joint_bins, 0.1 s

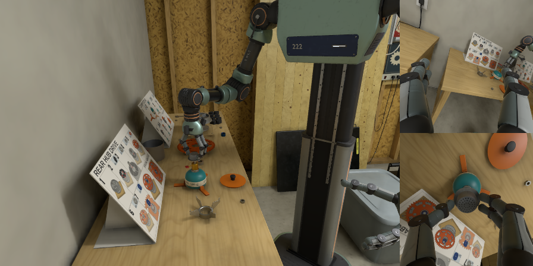R joints -2 22 102 22 -99 -94, 408 -346 150, 0 0 -100, -15 99 0, 43, tips 0 -31 145, 12 30 146, -12 30 146. L joints -8 28 73 127 -64 -1, 473 255 212, 58 -81 -7, -74 -56 38, 126, tips 0 75 145, 12 -74 147, -12 -74 147. Torso joints 930. Base. Camera 1047 333 598, -66 -66 -36, -69 72 -5

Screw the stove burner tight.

128 128 128 128 128 128 87 128 128 128 128 128 128 128 128 128 128 128 128 128 128 128 255 128 128 128 128 128 128 128 128 128 128 128 128 128
